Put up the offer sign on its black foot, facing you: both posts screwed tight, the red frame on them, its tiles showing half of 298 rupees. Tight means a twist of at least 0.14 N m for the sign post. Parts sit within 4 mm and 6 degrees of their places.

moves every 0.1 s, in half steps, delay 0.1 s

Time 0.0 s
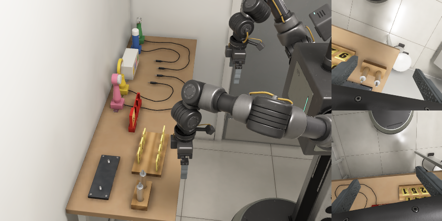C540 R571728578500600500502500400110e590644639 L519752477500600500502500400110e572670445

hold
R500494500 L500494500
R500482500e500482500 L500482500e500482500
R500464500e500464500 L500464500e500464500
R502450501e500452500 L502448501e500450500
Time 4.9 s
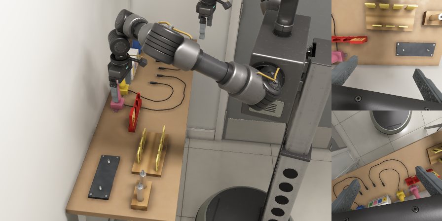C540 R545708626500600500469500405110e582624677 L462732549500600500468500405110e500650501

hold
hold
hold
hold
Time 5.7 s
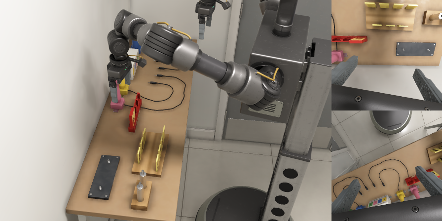C540 R543708627500600500469500405110e582624678 L461733548500600500469500405105e499650500

L531542422500490500500
L537548409500488500474
L538554405500488500500
L538554405500488500481e519528405
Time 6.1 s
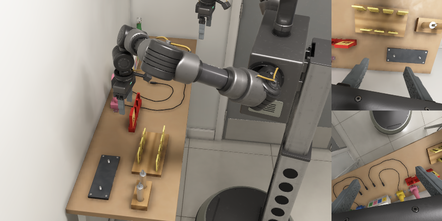C540 R544708626500600500469500405110e582624678 L468742531500600500476500403065e501656482

L537554409501486498500
L537554407501484498500
L537558407500484500500
L537560407498486499500
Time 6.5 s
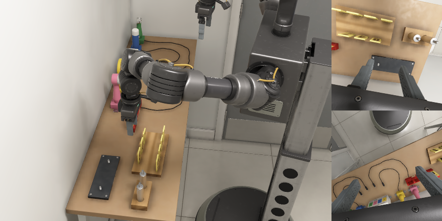C540 R544708627500600500469500405110e582624678 L475753513500600500486500401050e505663463

L536562411498490499500
L535564415500494500500
L528564429500496500500e530562436
L522560448500496500500
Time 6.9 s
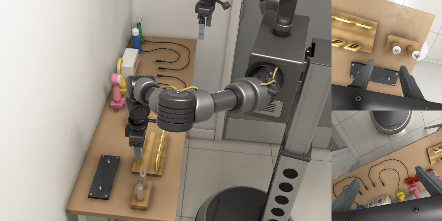C540 R544708626500600500469500405110e582624678 L482766496500600500491500400050e512674449

L511556470
L504548489
L500530500
hold
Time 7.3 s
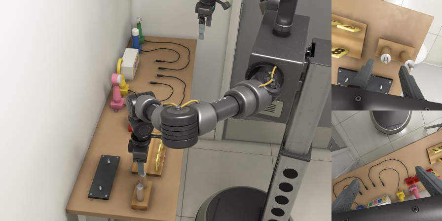C540 R544708626500600500469500405110e582624678 L483776492500600500492500400050e513681446

hold
hold
hold
L499524502e496524499
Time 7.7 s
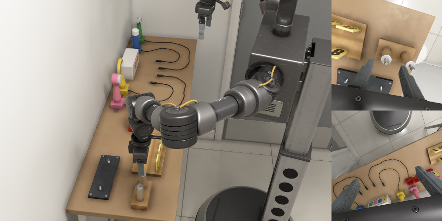C540 R544708626500600500469500405110e582624678 L483776493500600500492500400050e513681446

L501548503e491542501
L502568501e489552503
L500568500e491552503
L500562500
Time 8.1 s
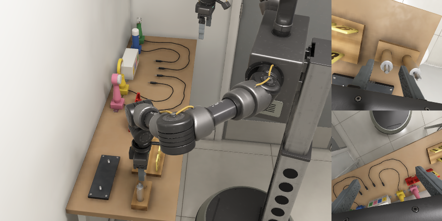C540 R543708626500600500469500405110e582624678 L483787493500600500492500400050e511690446

L502548501
L499524502
hold
L500500500
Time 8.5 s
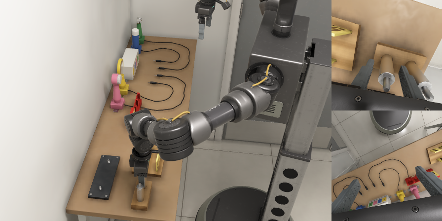C540 R544708626500600500469500405110e582624677 L483793493500600500492500400050e510694447

L500500500500500500460
L500500500500500500460
L500500500500500500460
L500500500500500500468
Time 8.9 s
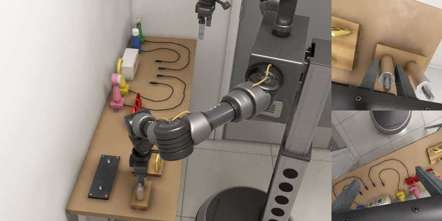C540 R544708626500600500469500405110e582624677 L483793493500600500492500400025e510694447

hold
hold
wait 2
L502478501
L499456502
